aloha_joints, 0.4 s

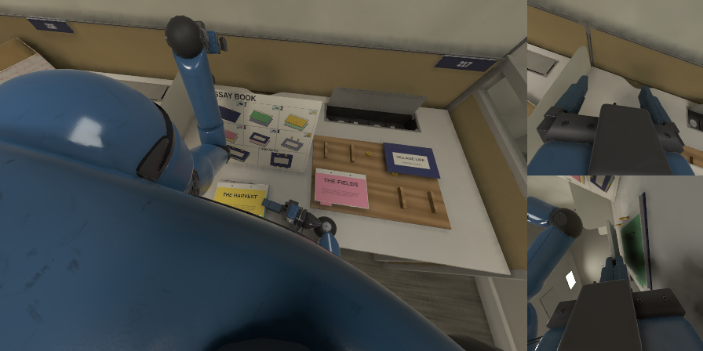R joints -32 -21 112 81 -65 3, 245 124 808, -12 98 -13, 6 -12 -99, 5. L joints 34 34 133 0 -109 0, 516 514 1118, 70 48 -53, 57 -82 0, 94. Torso joints 553. Base. Head 32 65. Camera 81 32 1457, 36 22 -91, 53 -85 0
[0.597, 0.587, 2.325, -0.005, -1.901, 0.000, 1.00, -0.560, -0.359, 1.960, 1.418, -1.140, 0.048, 0.06, 0.553, 0.000, 0.000, 0.000, 0.557, 1.132]

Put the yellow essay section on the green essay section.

[0.598, 0.587, 2.327, -0.005, -1.903, 0.000, 1.00, -0.532, -0.298, 1.904, 1.432, -1.176, 0.049, 0.00, 0.553, 0.000, 0.000, 0.000, 0.556, 1.132]
